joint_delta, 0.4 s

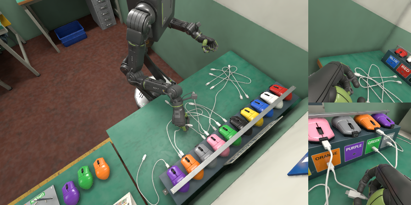R joints -7 18 19 111 -7 -72 82, 421 -471 29, 49 7 -87, 13 -99 -1, 3, tips 19 33 107, 20 56 109, 7 45 63, -10 42 57, -22 42 51. L joints -18 16 -24 128 -15 -40 95, 401 71 96, 50 -72 -47, -82 -57 0, 10, tips 17 -29 106, 17 -65 108, 6 -43 74, -10 -40 66, -21 -39 59. Torso joints 459. Base. Camera 408 -801 855, -24 42 -87, 91 41 -5

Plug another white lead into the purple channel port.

R637449519426285343658497t500513493i501486492m500500500r499501500l500500500 L500500500499500501500501t500501500i500500500m500500500r500500500l501500499 B500500500
